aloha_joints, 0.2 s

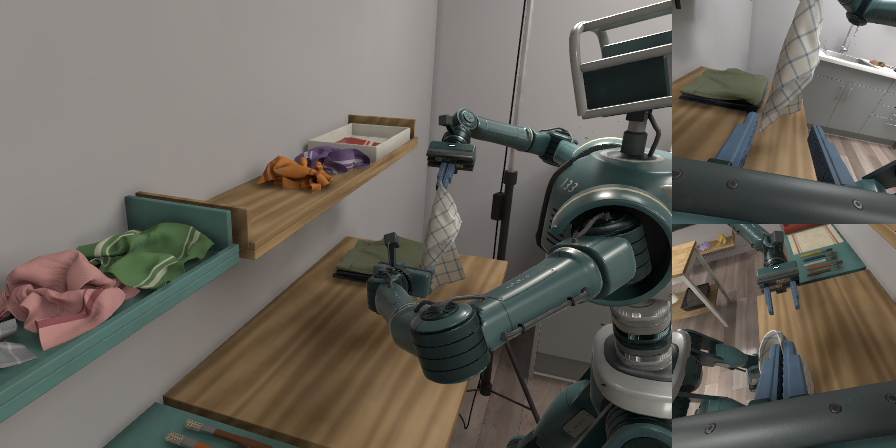R joints 87 71 -72 113 137 -67 128, 397 -166 1158, 0 82 -57, 100 0 1, 2. L joints 70 56 -93 112 -15 31 -100, 396 30 1023, 0 -99 -17, -100 0 0, 55. Torso joints 425. Base. Camera 116 1093 1509, 38 -86 -33, -91 -40 1
[1.228, 0.969, -1.624, 1.955, -0.258, 0.536, -1.738, 0.50, 1.522, 1.244, -1.260, 1.970, 2.384, -1.166, 2.235, 0.02, 0.425, 0.000, 0.000, 0.000]

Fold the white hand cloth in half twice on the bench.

[1.228, 0.969, -1.624, 1.955, -0.258, 0.535, -1.738, 0.50, 1.522, 1.245, -1.260, 1.971, 2.384, -1.166, 2.236, 0.00, 0.425, 0.000, 0.000, 0.000]
